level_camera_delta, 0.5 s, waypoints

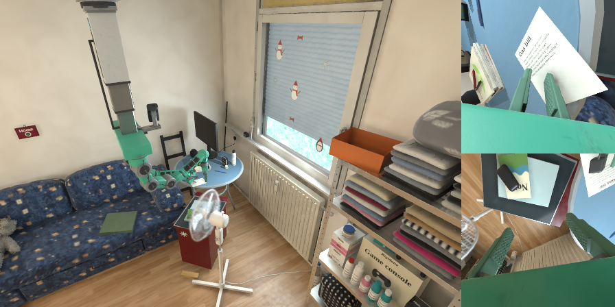R -253 1276 1843, 0 100 0, -23 0 97, 104. L -375 1471 2064, 38 76 53, -43 65 -63, 25. Base. Camera 2196, -1 49 87, 100 2 0

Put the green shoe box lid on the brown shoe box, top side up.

R499500499499500499500 L460480440520499488501
